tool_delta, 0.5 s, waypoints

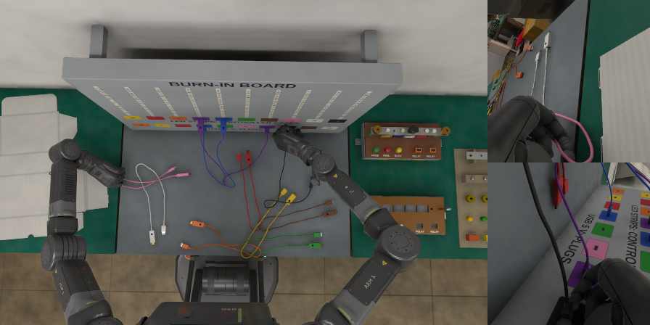R 158 1199 274, 4 56 83, -100 7 0, 5, tips 21 32 106, 18 59 107, 6 45 62, -10 43 56, -22 42 51. L -430 1270 122, 27 94 22, -63 0 78, 0, tips 16 -42 107, 19 -51 108, 7 -45 63, -10 -43 56, -22 -42 51. Base. Camera 1275, 1 99 13, 100 -1 0

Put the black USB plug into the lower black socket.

R498500503501501500495t499518490i503483490m500500501r500500500l500500500 L500501501500500498500t503486491i504513491m500500500r500500500l501501501 B501501500
